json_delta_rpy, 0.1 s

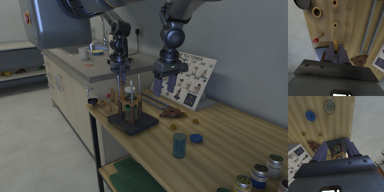R 295 -257 1009, -2 17 -98, -100 -8 1, 58. L 322 154 920, 1 0 -100, 98 -17 1, 17. Base. Camera -192 -880 1312, 50 78 -38, 84 -55 -2

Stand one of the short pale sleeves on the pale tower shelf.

{"left": {"position": {"x": -0.1, "y": -0.2, "z": 11.4}, "grip": 0.10}}
